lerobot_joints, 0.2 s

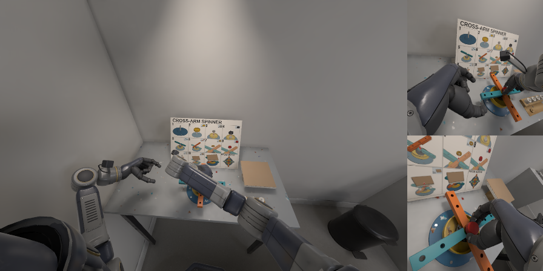R joints -28 51 -49 56 1 -108 108, 485 86 94, 1 0 -100, 65 -76 0, 23, tips 15 27 124, 24 64 125, 7 66 125, -10 43 56, -22 42 51. L joints 78 16 -36 101 71 -93 1, 425 283 193, 8 -80 -59, -100 -10 0, 41, tips 15 -8 125, 15 -85 126, 6 -43 74, -10 -41 66, -21 -39 60. Torso joints 660. Base. Camera 116 17 710, 75 12 -65, 16 -99 0
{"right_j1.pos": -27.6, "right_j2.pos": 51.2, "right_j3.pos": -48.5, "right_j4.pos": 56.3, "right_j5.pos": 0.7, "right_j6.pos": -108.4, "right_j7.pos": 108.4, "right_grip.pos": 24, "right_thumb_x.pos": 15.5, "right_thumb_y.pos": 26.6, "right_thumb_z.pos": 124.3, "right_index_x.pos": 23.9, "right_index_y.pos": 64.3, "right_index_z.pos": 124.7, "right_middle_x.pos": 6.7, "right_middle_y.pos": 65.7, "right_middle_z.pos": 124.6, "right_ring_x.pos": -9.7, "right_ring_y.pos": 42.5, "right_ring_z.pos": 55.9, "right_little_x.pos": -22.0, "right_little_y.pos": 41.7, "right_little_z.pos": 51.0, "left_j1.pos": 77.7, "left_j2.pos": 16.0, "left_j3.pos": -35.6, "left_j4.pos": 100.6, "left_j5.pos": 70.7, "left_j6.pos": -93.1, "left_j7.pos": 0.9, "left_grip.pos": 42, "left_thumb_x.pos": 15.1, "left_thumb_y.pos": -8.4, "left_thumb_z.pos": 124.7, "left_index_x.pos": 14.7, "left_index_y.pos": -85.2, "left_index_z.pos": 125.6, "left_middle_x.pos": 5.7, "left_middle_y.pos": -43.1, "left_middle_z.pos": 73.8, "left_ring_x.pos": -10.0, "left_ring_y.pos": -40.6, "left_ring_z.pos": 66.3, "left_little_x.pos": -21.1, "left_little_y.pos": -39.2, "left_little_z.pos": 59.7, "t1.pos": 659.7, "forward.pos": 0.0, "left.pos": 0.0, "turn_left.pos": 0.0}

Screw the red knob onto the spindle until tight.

{"right_j1.pos": -34.5, "right_j2.pos": 56.6, "right_j3.pos": -40.6, "right_j4.pos": 41.6, "right_j5.pos": 2.2, "right_j6.pos": -112.6, "right_j7.pos": 122.5, "right_grip.pos": 8, "right_thumb_x.pos": 16.0, "right_thumb_y.pos": 43.0, "right_thumb_z.pos": 120.0, "right_index_x.pos": 22.4, "right_index_y.pos": 58.0, "right_index_z.pos": 122.6, "right_middle_x.pos": 6.5, "right_middle_y.pos": 59.8, "right_middle_z.pos": 122.6, "right_ring_x.pos": -9.8, "right_ring_y.pos": 42.4, "right_ring_z.pos": 55.9, "right_little_x.pos": -21.4, "right_little_y.pos": 40.9, "right_little_z.pos": 51.4, "left_j1.pos": 77.8, "left_j2.pos": 15.9, "left_j3.pos": -35.6, "left_j4.pos": 100.7, "left_j5.pos": 70.7, "left_j6.pos": -93.0, "left_j7.pos": 1.0, "left_grip.pos": 42, "left_thumb_x.pos": 15.0, "left_thumb_y.pos": -8.5, "left_thumb_z.pos": 124.7, "left_index_x.pos": 14.7, "left_index_y.pos": -85.4, "left_index_z.pos": 125.6, "left_middle_x.pos": 5.7, "left_middle_y.pos": -43.1, "left_middle_z.pos": 73.8, "left_ring_x.pos": -10.1, "left_ring_y.pos": -40.3, "left_ring_z.pos": 65.9, "left_little_x.pos": -20.8, "left_little_y.pos": -39.2, "left_little_z.pos": 59.8, "t1.pos": 659.7, "forward.pos": -0.1, "left.pos": 0.0, "turn_left.pos": 0.0}
